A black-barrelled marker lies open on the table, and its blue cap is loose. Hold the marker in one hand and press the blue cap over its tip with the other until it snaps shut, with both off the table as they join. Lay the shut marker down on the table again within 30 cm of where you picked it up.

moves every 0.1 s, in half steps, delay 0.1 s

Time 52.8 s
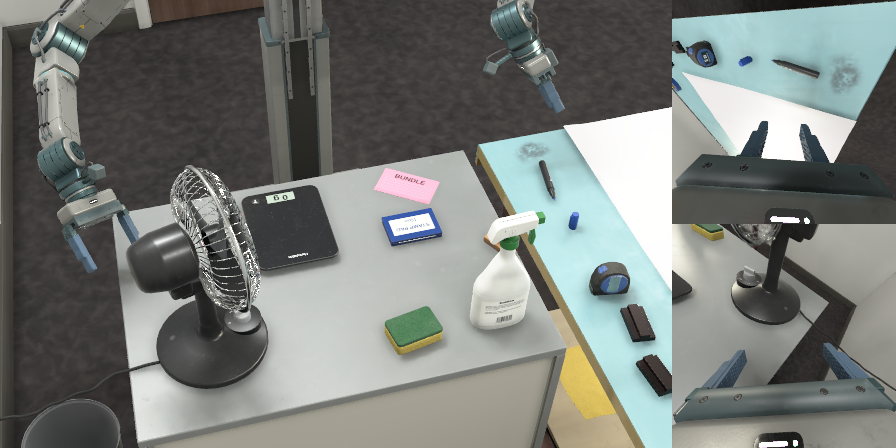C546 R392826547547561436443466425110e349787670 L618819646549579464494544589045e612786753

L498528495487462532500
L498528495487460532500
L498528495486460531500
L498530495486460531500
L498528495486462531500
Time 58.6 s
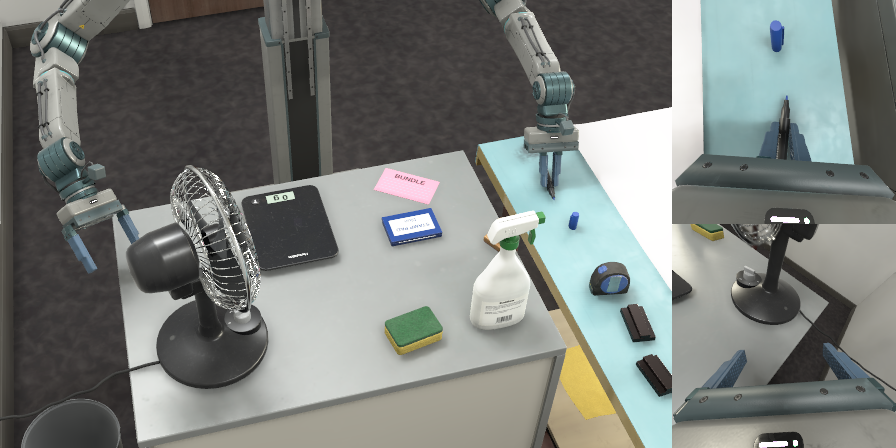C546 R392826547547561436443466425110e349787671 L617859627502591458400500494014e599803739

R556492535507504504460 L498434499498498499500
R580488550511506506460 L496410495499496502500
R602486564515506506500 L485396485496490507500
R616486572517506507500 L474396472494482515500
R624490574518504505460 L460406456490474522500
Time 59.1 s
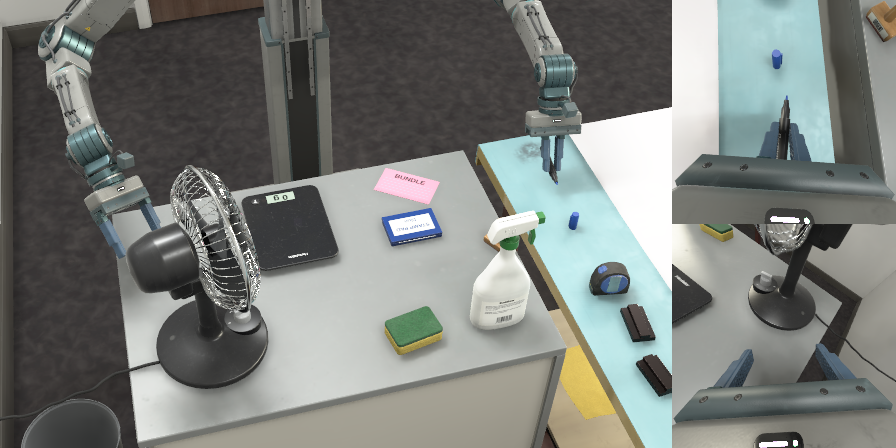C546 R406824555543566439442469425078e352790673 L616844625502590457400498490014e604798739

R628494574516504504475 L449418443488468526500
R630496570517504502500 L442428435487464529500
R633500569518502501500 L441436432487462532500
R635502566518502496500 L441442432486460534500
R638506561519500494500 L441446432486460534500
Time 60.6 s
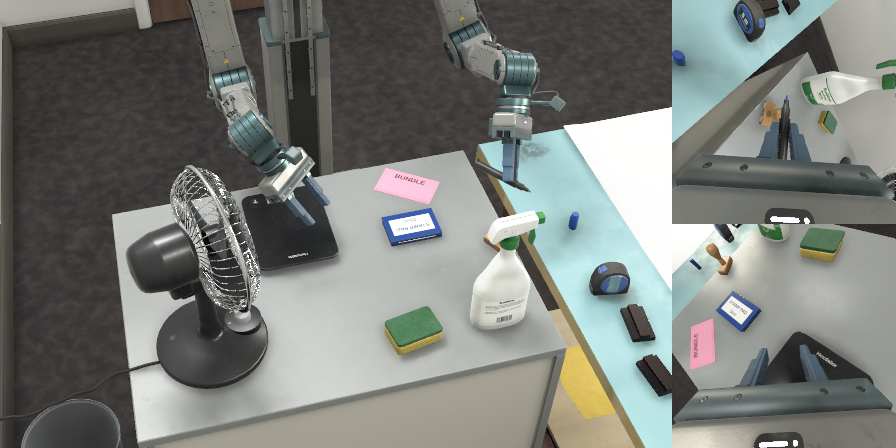C546 R489829578557579477445517418044e440820672 L584817586494573432452438438014e576815704

R627466446548494483500 L441498432486462531500
R622460443549494485500 L443502433486462531500
R615452439550494488500 L443508433486460531500
R611448437550494491500 L445514434487460532500
R604444438549494493500 L443518433487460532500
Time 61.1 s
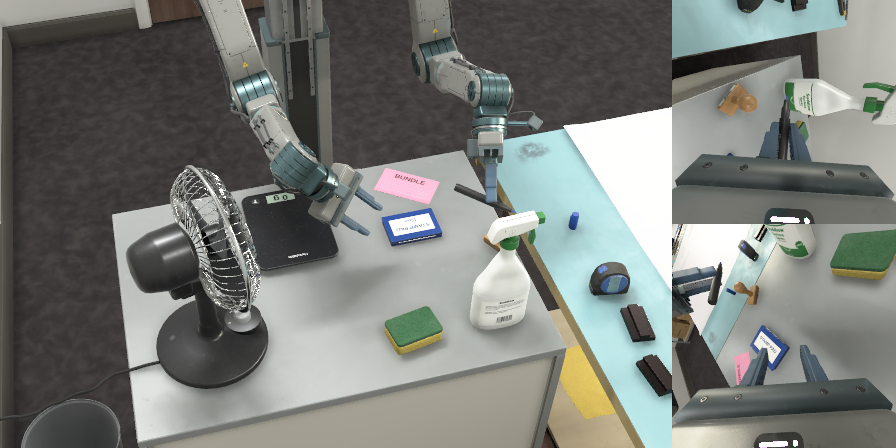C546 R518822565567574510453552429044e455807647 L572817570499565424489424436014e556818694

R594444439547496493500 L445522434487462532500
R580446445541498495500 L449524438487464529500
R566452454534498496500 L454524446488468527500
R548462467526498498500 L463520459490474519500
R532474479517500498500 L474512472492482514500
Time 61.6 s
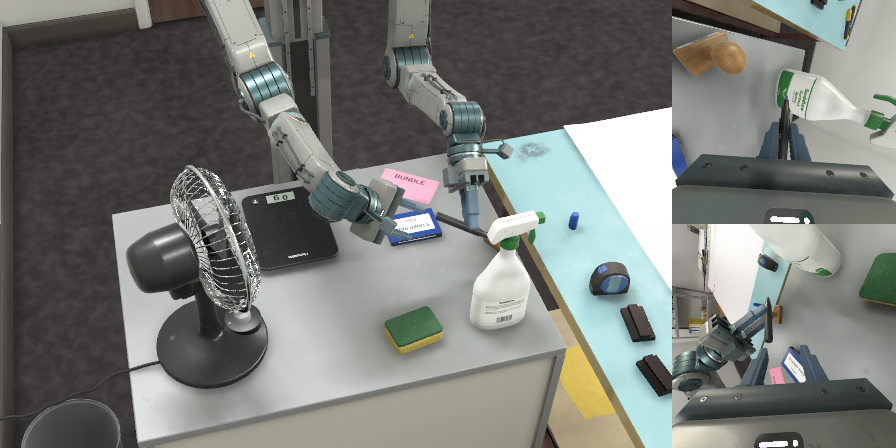C546 R536812554569565533458573446044e463784622 L562823557506558419521420444014e539817686

R517484489509500500500 L484506487
R506490497
hold
hold
hold
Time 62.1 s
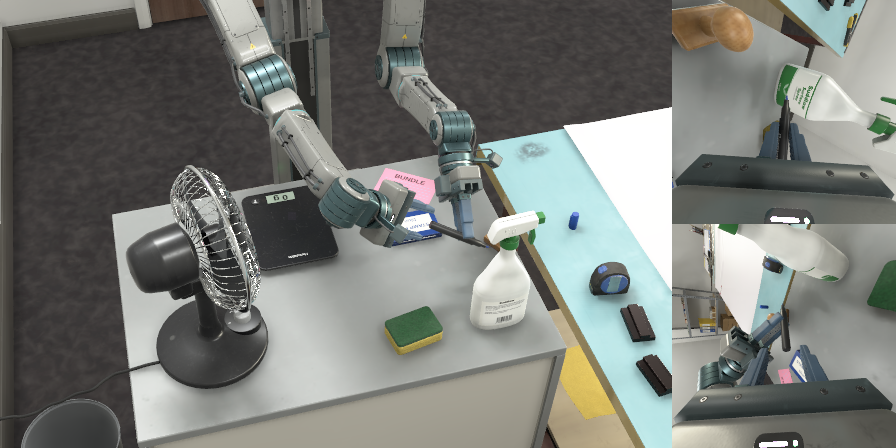C546 R539810552568563537458576450044e465774615 L560824554509557418528420447014e534816685

hold
hold
R497496505
L499496502
R497494505
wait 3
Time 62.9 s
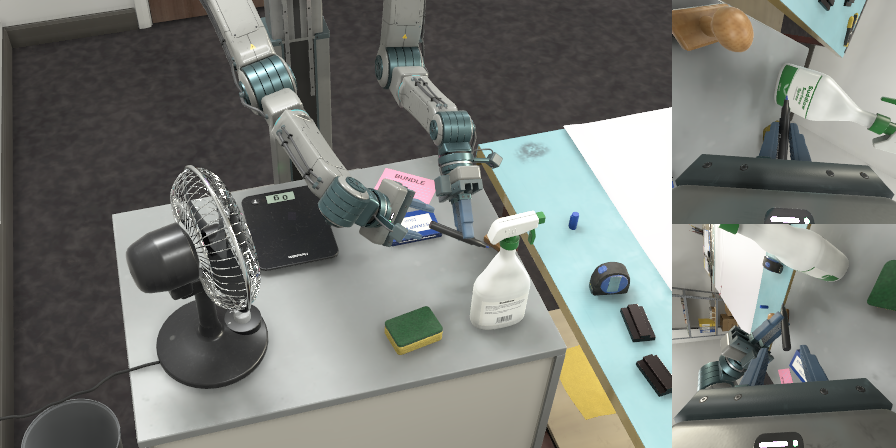C546 R539810552568563537458576450044e465775615 L560824554509557418528420447014e535816685

R503502506
R510510510
R521520516501500498500
R532530520499502497500
R540536522499502497500
R543540525
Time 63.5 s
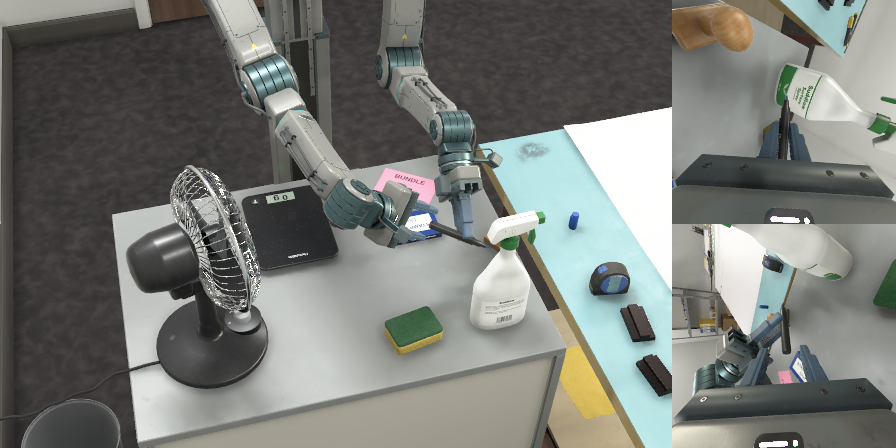C546 R541813554569562537458576451044e466775616 L560824554509557418528420447014e534816685

R538534523
R531528519
R520518513
R511510508
hold
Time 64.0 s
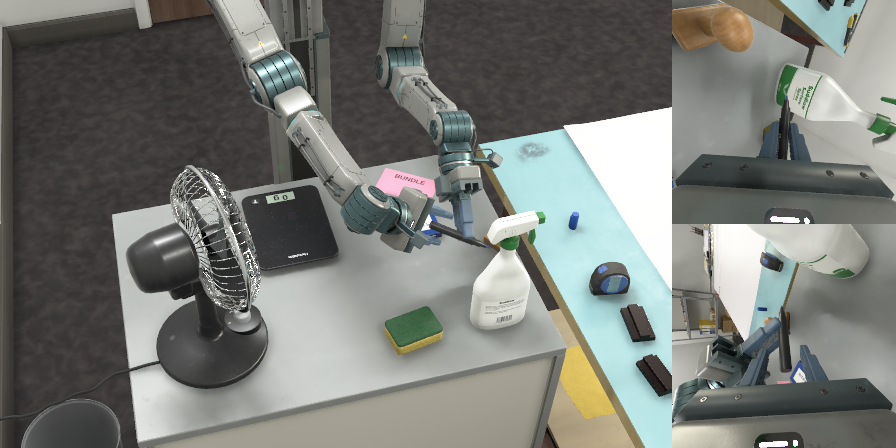C546 R549820557569562537458576451044e470775618 L560824554509557418528420447014e534816685

hold
hold
R498496504501500498460
R498496504501500498460
R498496504501500498460
hold
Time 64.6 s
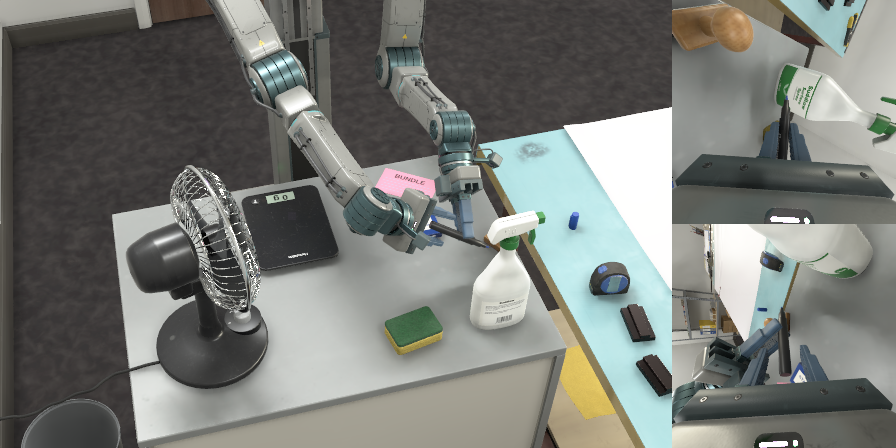C546 R550821558570561537459577451039e470774617 L560824554509557418528420447014e534816685

R498496504500500500472
hold
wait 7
R499496506
hold
hold
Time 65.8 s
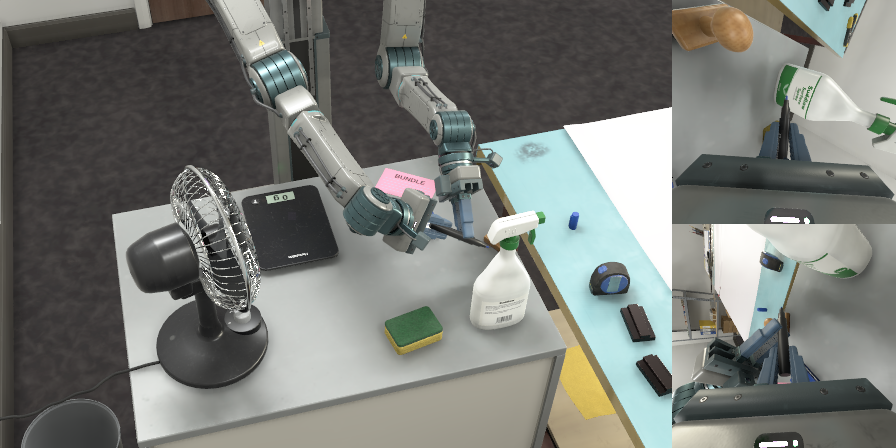C546 R550821557570561537458577451014e470774617 L560824554509557418528420447014e534816685

hold
L498498499502498501531
hold
hold
L498498499500500500500
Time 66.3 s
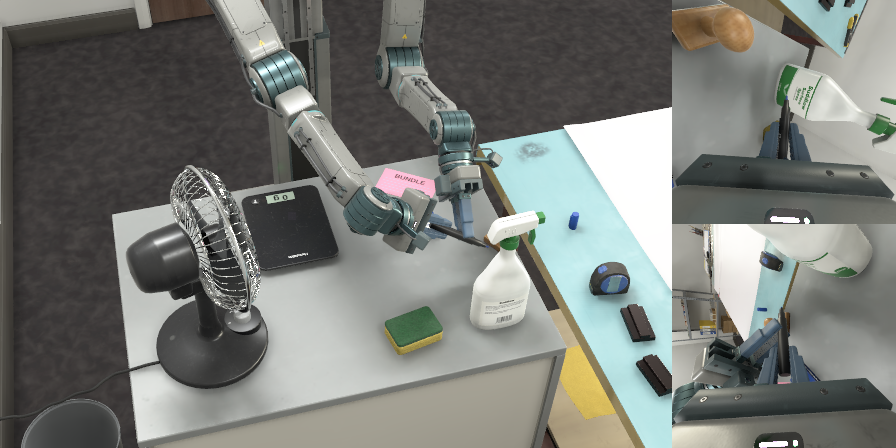C546 R550820558570561537458577451014e470774618 L560824554509557418528420447022e534816685

hold
hold
L500494504
L499488515
L498478529
L501468548502502496500
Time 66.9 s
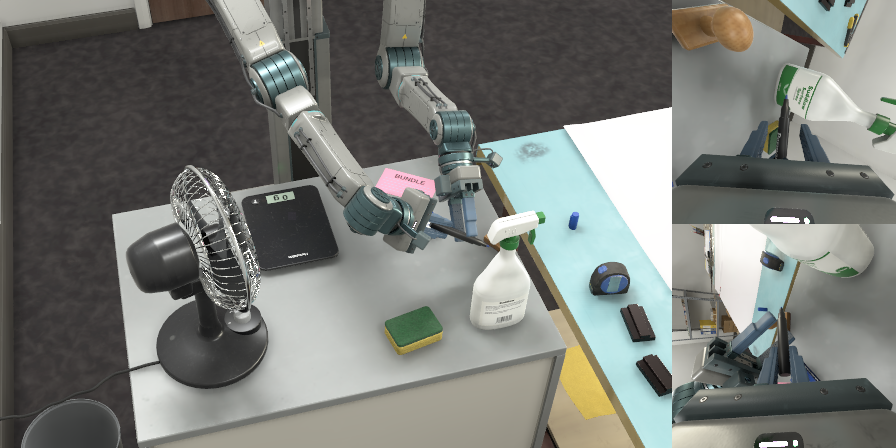C546 R550821558570561537459577451014e470774618 L560824554509557418528420447045e534816685

L509460564507502492500
L524464570512506482500
L541470567519508474500
R496494503498500499500 L555484562524512468500
R496494503496498498500 L565494556528514465500
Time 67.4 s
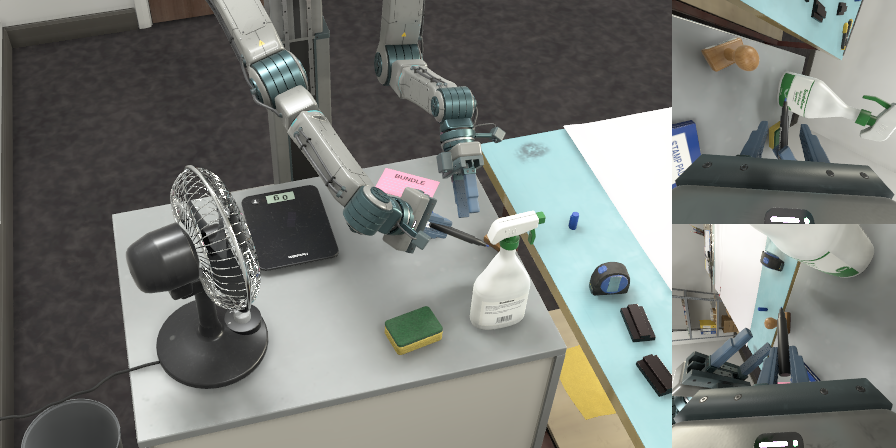C546 R550820558570561537459577451014e470774618 L563818566511561421520421442045e535818690

R494490503493496496500 L571502554530514462500
R490484506490494493500 L572506552531514460500
R485478508485490490500 L574512553529514459500
R479474509483488486500 L574516553529514459500
R477470508481486485500 L574524553531516460500
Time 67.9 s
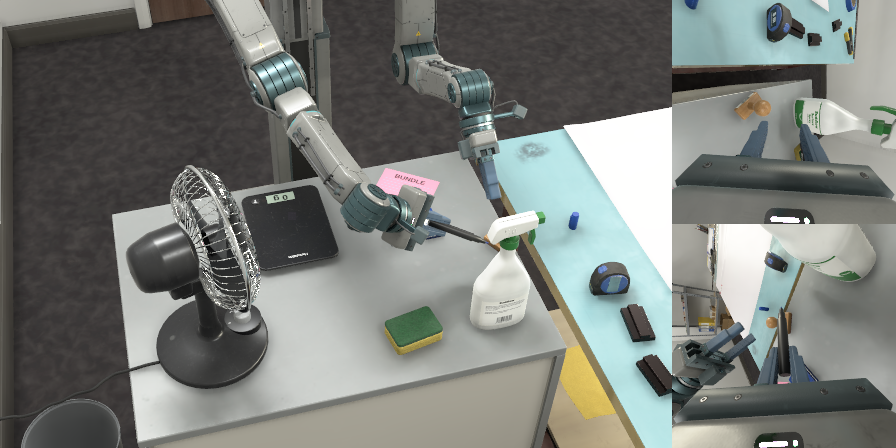C546 R549819558571561536463575446014e470778620 L577818576521571433494432427045e545819693

R477468508479486484500 L573528551531516460500
R477468508479484484500 L574534552531514460500
R477468508477484483500 L574538552529514459500
R477468508478484481500 L574542552529514459500
R477468508478484481500 L573546551529514459500
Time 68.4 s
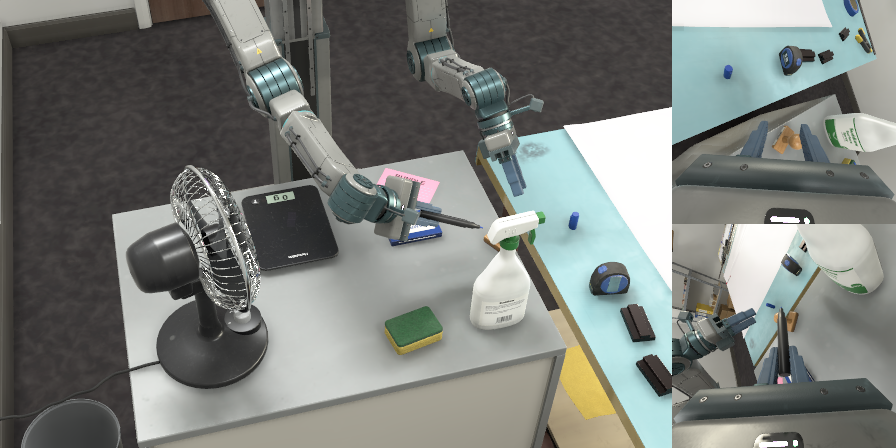C546 R545813559574558535477570432014e467783623 L592825587536576446470454416045e554819698

R477468508480484482500 L573550551531514460500
R477468508479486484500 L573556551531514460500
R479470509479486484500 L569556549528514461500
R480472507481488485500 L564554546526514464500
R483476507483490489500 L551544536521510470500
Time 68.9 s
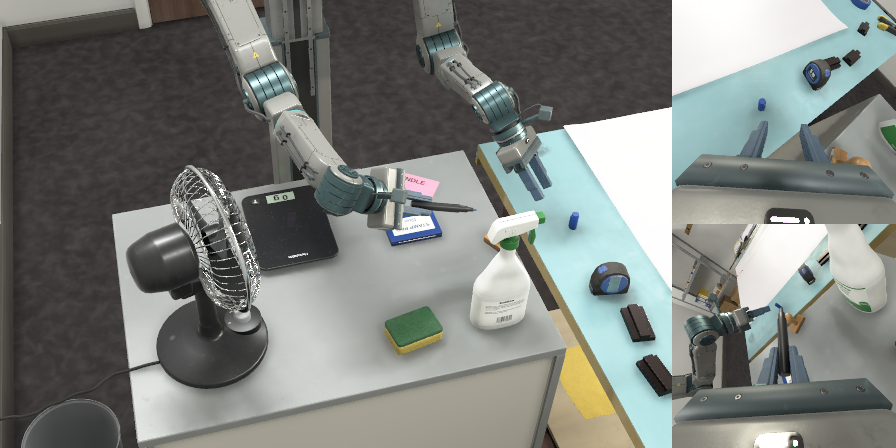C546 R541807561577554534492560421014e465787626 L607836597552574457452483414045e560820706

R486482504489492492500 L536530526516508479500
R491488504 L521518516509504487500
hold
hold
hold
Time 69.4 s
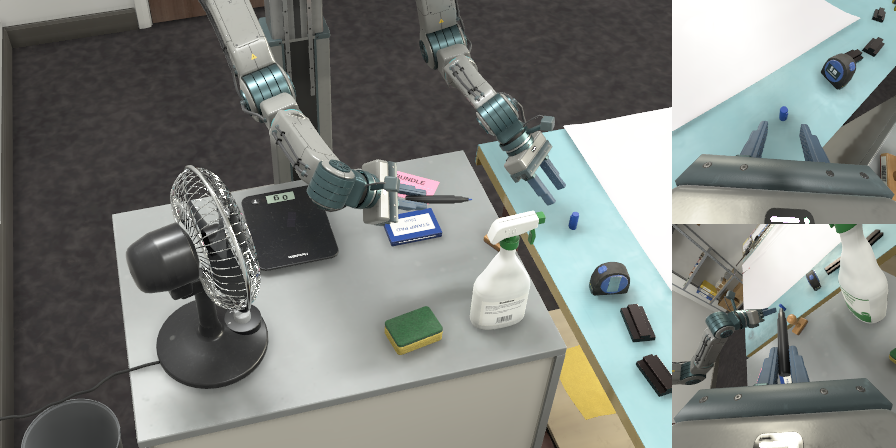C546 R538804561578553534500554416014e463789626 L615843602560570461446500416045e562820710

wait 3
R497498501 L496496503
hold
R497498501
R497498501 L497496501
hold
hold
L504502497
L510508494
L520520488
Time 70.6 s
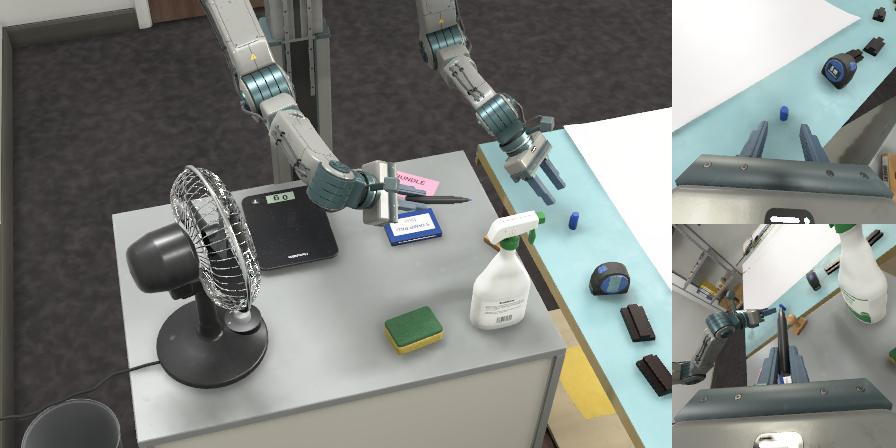C546 R538804561578553534500554416014e463789626 L615843602560570462446500416045e562820710

L528530481
L535538478
L537542474
L533536477
L527528483
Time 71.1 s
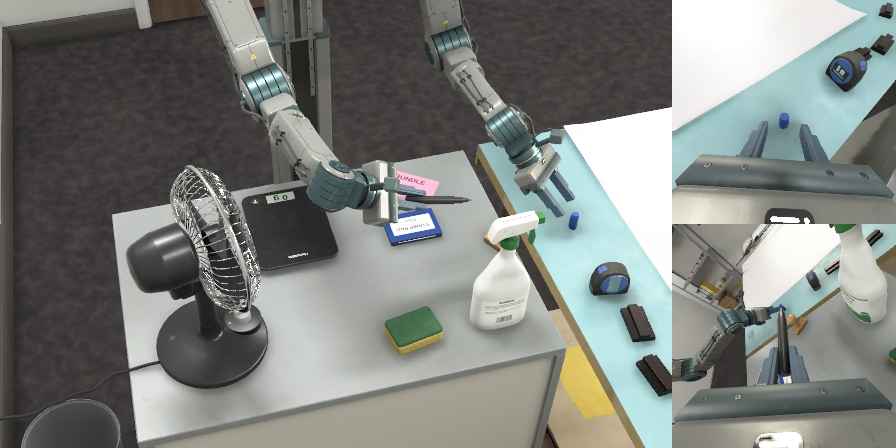C546 R538804561578553534500554416014e463789626 L620849598560570462446500416045e565819707

L517518489
L510510494
L504502497498502499500
hold
hold
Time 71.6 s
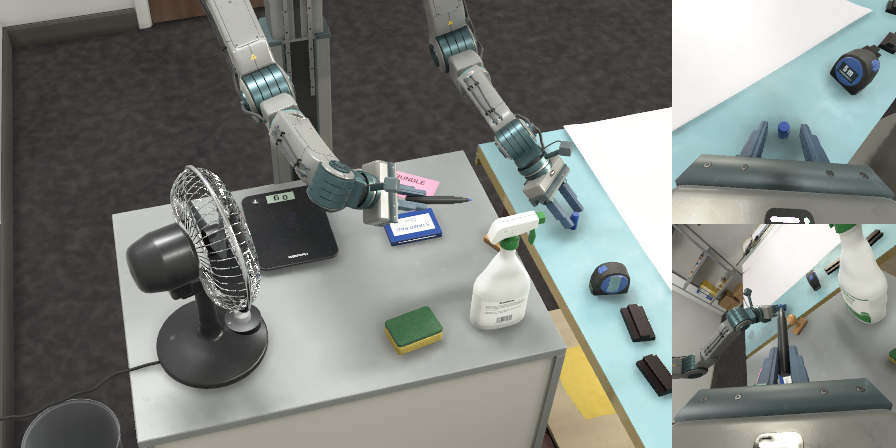C546 R538804561578553534500554416014e463789626 L625854595560570461446500416045e568818704

L496498503500500500460
L497498501500500500460
L497498501500500500460
hold
L499496502500500500460
hold
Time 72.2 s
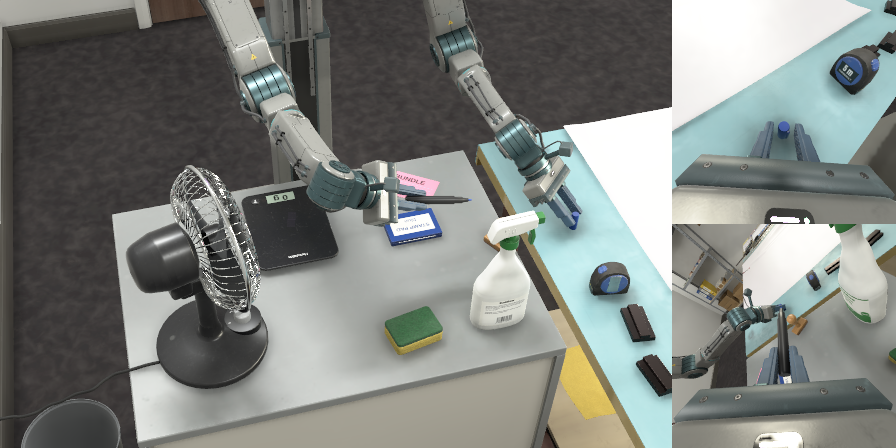C546 R538805561578553534500554416014e463789626 L625854595560570461446500416018e568818704

hold
hold
L497482501
L497464501
L496436500
L494414499500500504500
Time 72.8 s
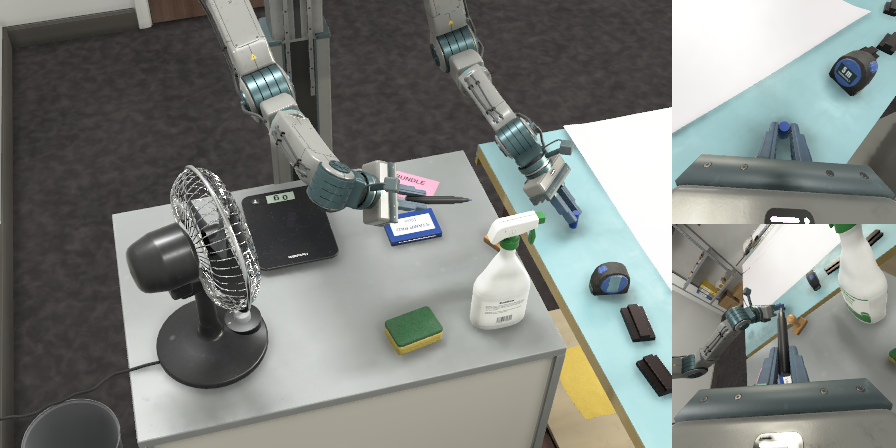C546 R538804561578553534500554416014e463789626 L625852595560570461446500416016e568818704

L485406494501500512500
L475412487500498521500
L465432477501498532500
L455450469501498541500
L450462466501498548500
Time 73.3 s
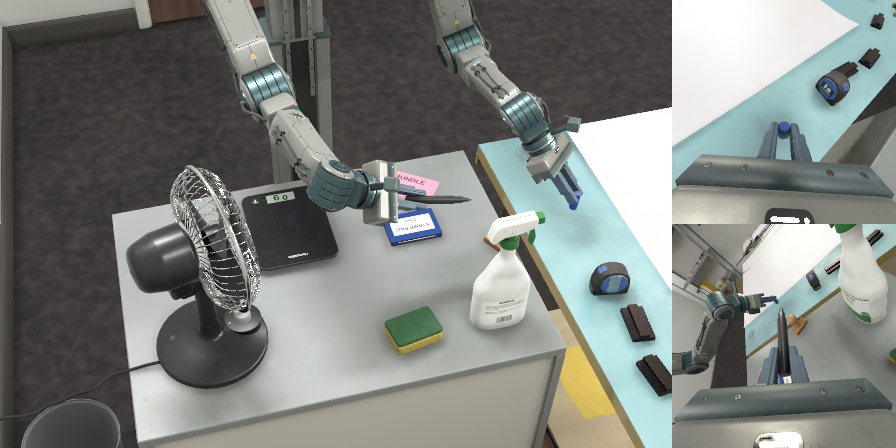C546 R538804561578553534500554416014e463789626 L622837594555574461446496416016e572816700

L446466466500498550500
L446466466501498553500
L444466465501498553500
L444466465501498553500
L442466464499498552500
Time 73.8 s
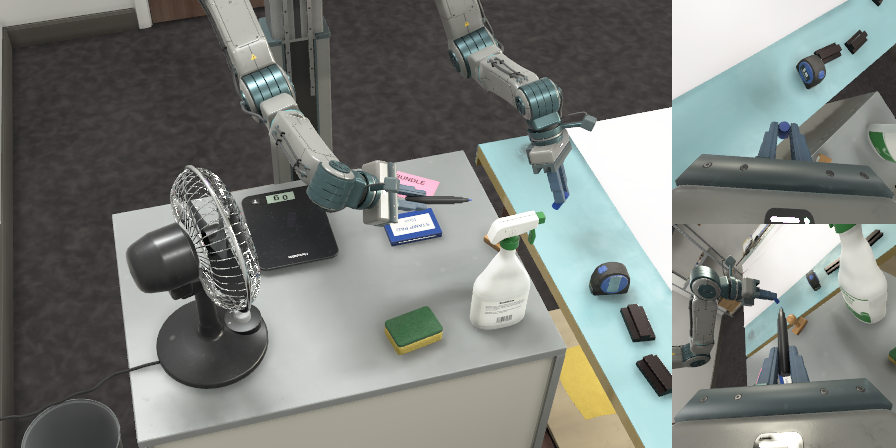C546 R538804561578553534500554416014e463789626 L612830586525589462453477415016e578811690

L442466464499498552500
L444464465499500552500
L444462465499498552500
L444462465499498552500
L444460465499498552500
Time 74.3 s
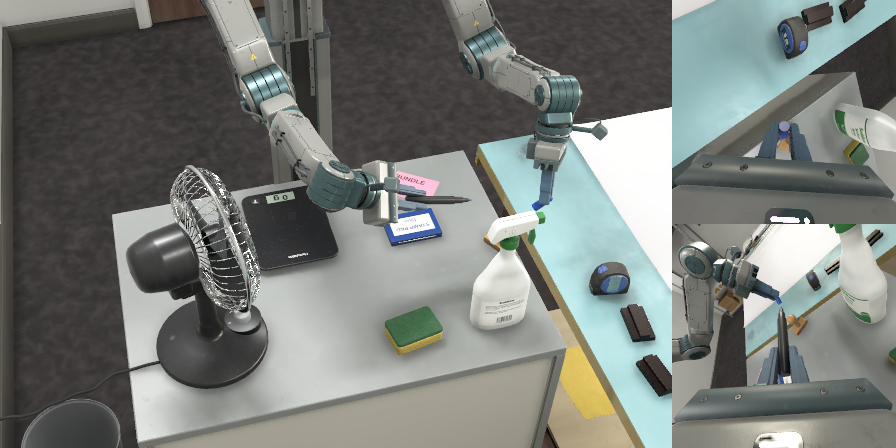C546 R538804561578553534500554416014e463789626 L601824578492592462465462414016e583805681

L444460465499498552500
L444458465501498553500
L444458465501498553500
L445458463499498552500
L445458463499498552500
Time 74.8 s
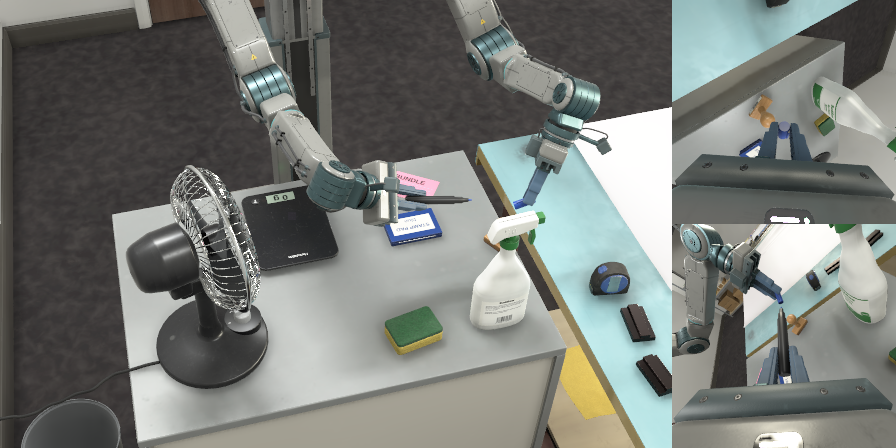C546 R538804561578553534500554416014e463789626 L590816571461584462483453414016e585800673

L447456464499498552500
L446456466500498550500
L445460471500498543500
L444468477500498534500
L447476485499498522500
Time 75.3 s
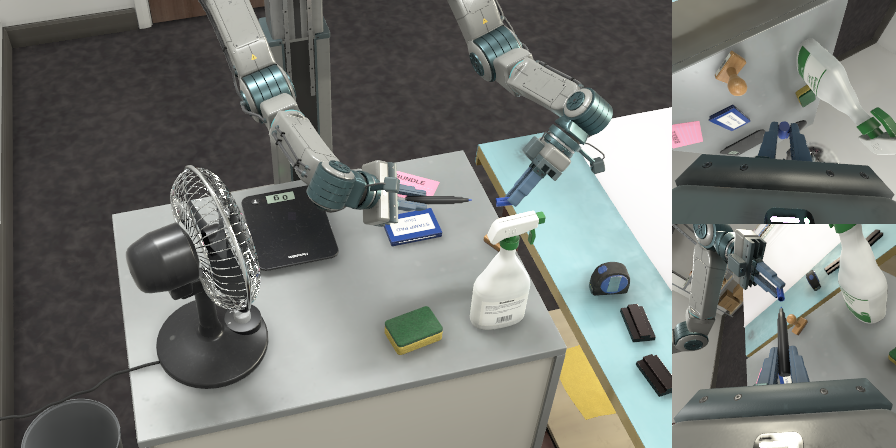C546 R538804561578553534500554416014e463789626 L580809564436567461500450414016e585796667

L452484492500500513500
L461490497
L470492500
hold
L490496501
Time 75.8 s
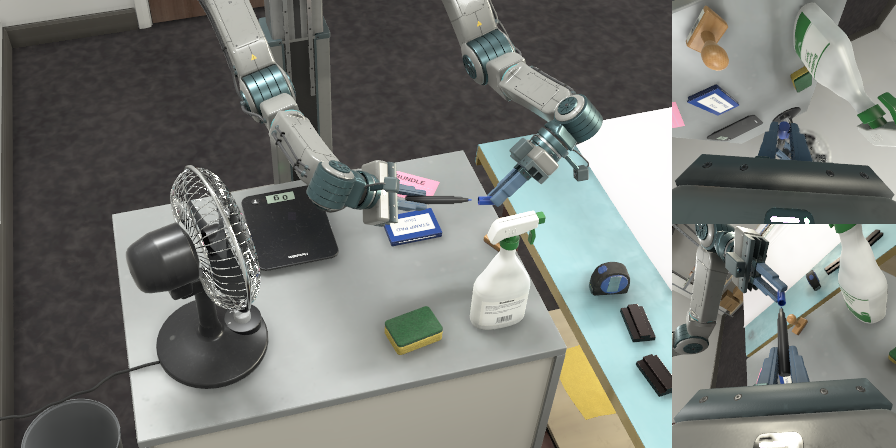C546 R538804561578553534500554416014e463789626 L570806561428558461507450414016e581797665

hold
hold
hold
L495496502
L492496502
L486496501
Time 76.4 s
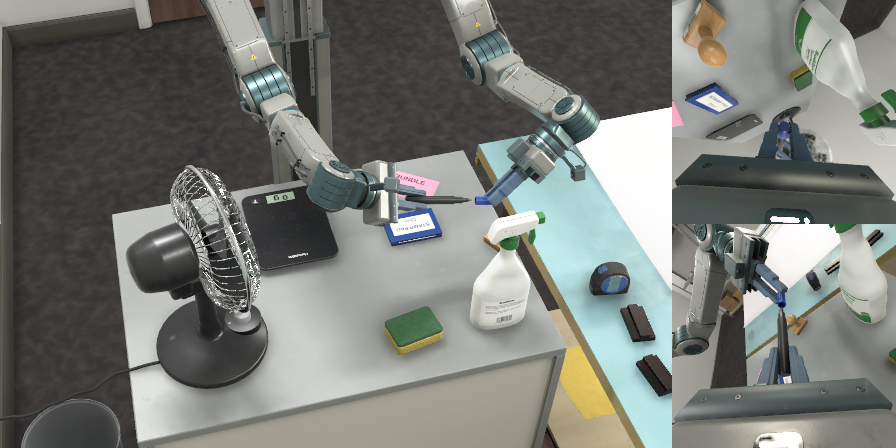C546 R538804561578553534500554416014e463789626 L569806561428558461507450414016e581798665

L480494503
L476494503
L472494501
L472496501
L472496501
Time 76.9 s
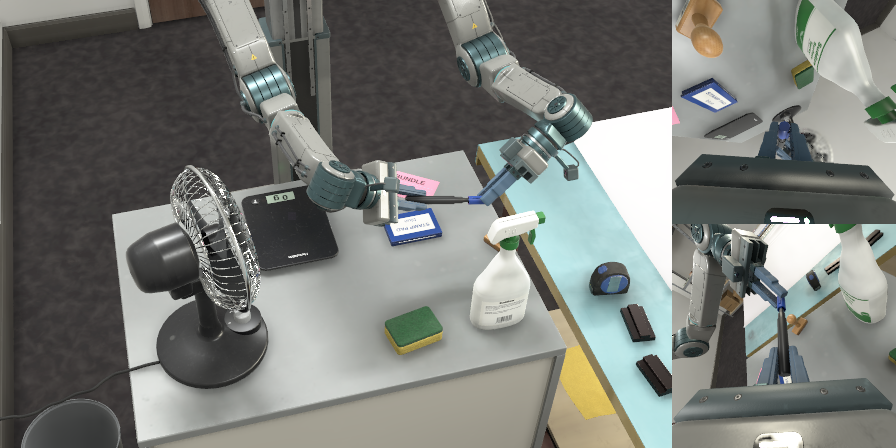C546 R538804561578553534500554416014e463789626 L566805561428558461507450414016e579799665

L472496501
L472496501
L474494502
L476494503
L478494502
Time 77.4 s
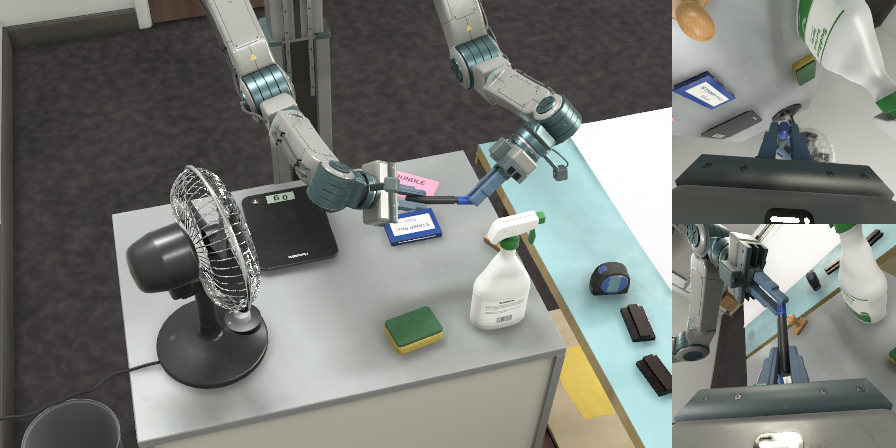C546 R538804561578553534500554416014e463789626 L561805561428558461507450414016e575800665

L484496500
L488496501
hold
L490496501499500502500
hold
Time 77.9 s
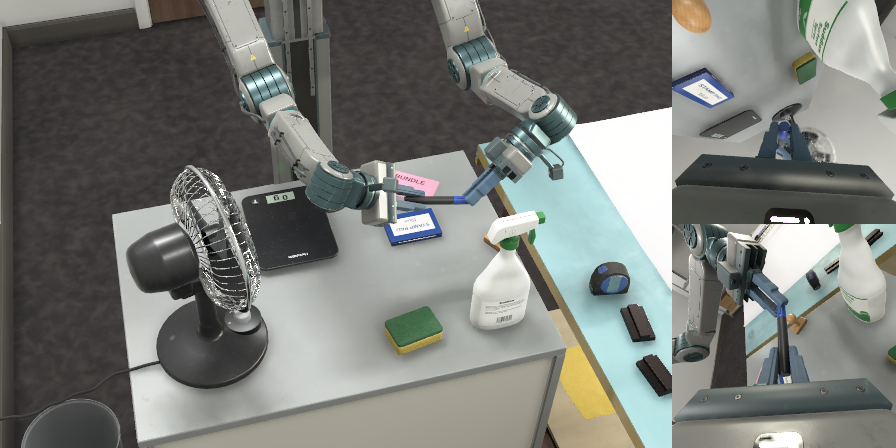C546 R538805561578553534500554416014e463789626 L559805560429558461507450414016e574801665

hold
L493496501
L490496501
L484496500
L475496500
L464494499
L457494500
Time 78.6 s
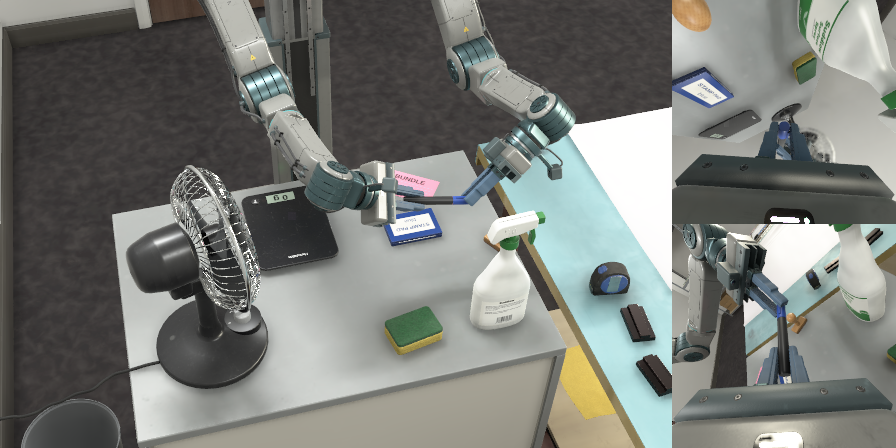C546 R537805561578553534500554416014e463789626 L559805561429558460507450414016e573801665

L456494501
L459494501
L463494501
hold
hold
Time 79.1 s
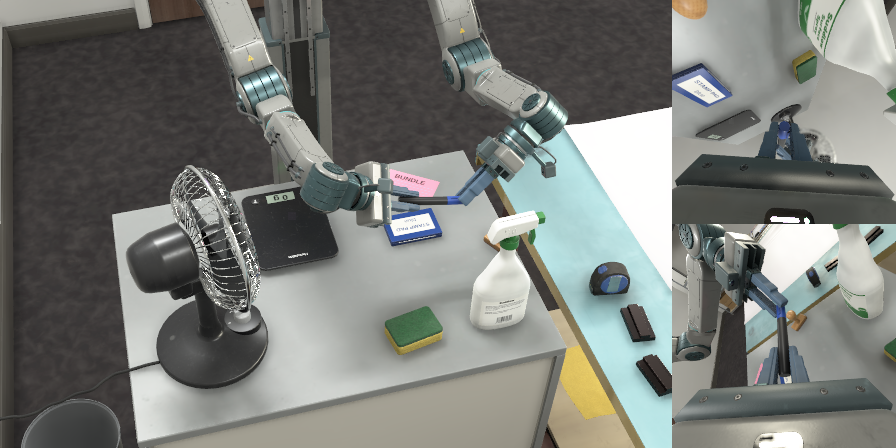C546 R535804560577553535501555416014e462789625 L556805560431559459508450414016e571802665

L475496500
L484496500
L499498502
L512498502
L517498502
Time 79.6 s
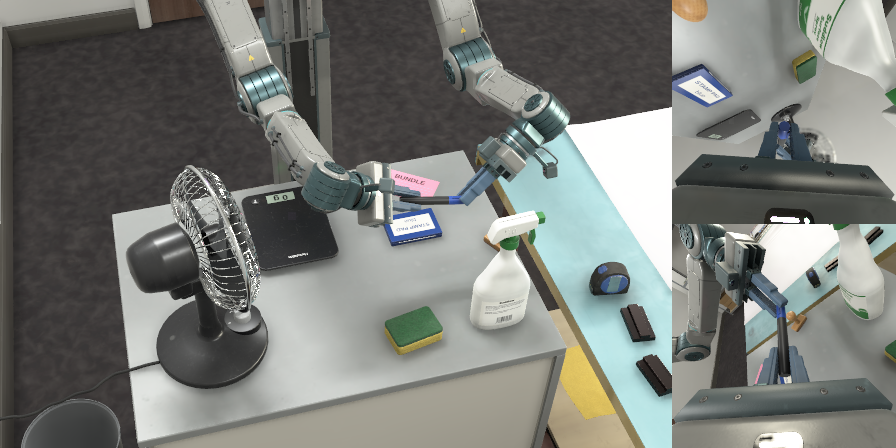C546 R536804561577553535500554416014e462789626 L557805560430558460508450414016e571802665

L517498502
L512498502
hold
hold
hold
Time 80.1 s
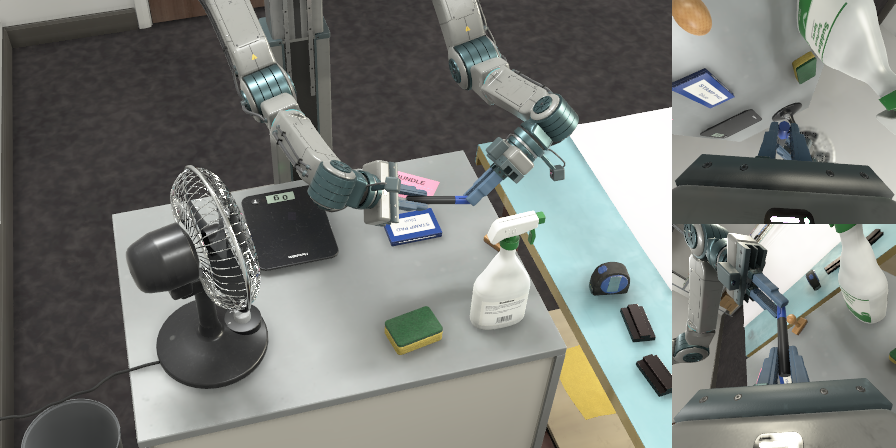C546 R539805561578553534500554416014e464789626 L559805561428557461507450414016e574801665

R495496502499500497531
hold
hold
hold
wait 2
R496496503500500500500
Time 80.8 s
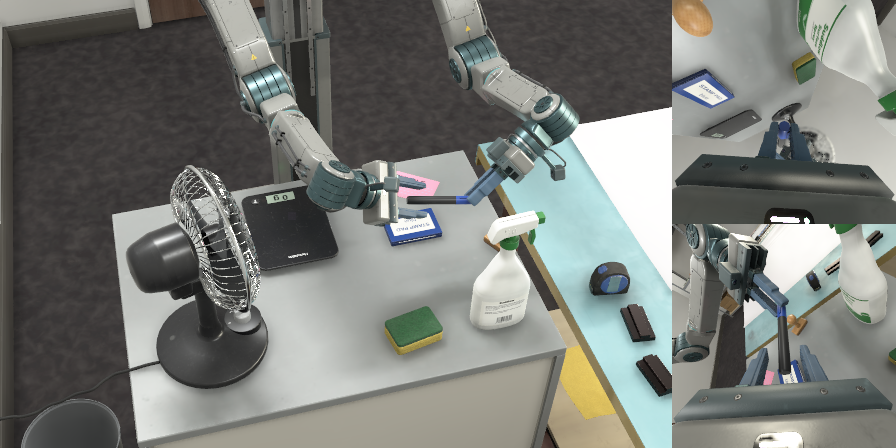C546 R538804561578552534500554416045e463789626 L560805561428557461507450414016e574801665

R487488500
R474476497
R457462495 L505496507502496501500
R446452494 L515496515504490502500
R448454495 L533496527507478504500
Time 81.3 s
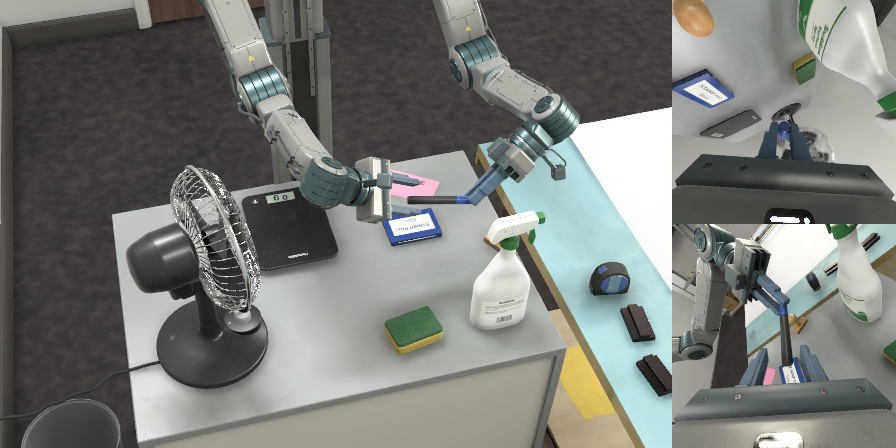C546 R534801560578553534500554416045e462789626 L560805561428557460508450414016e575801665

R459462496 L550496538510468507500
R475476500 L564498550513460509500
L574502556514456512500
R495494502 L579508561516454513500
L579514561516452513500
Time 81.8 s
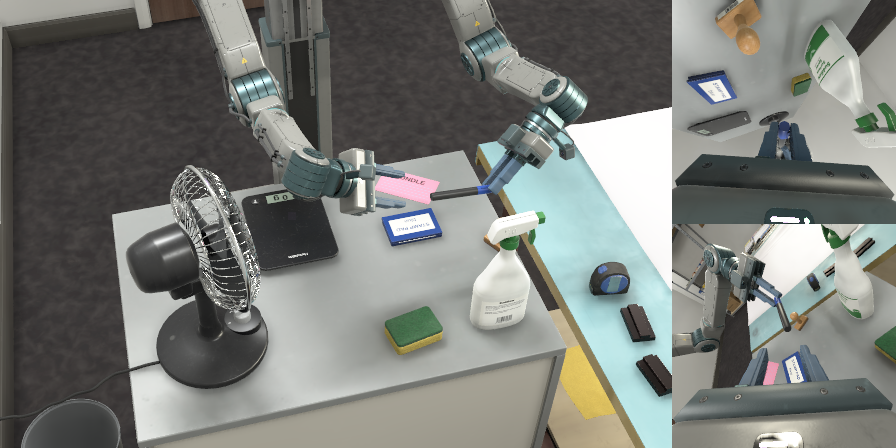C546 R528795559578553534500554416045e458790624 L572805569436557448532458415016e582804678

L579520561517452511500
L579526561517452511500
L579532561517452511500
L580538562517452511500
L580546562517452511500
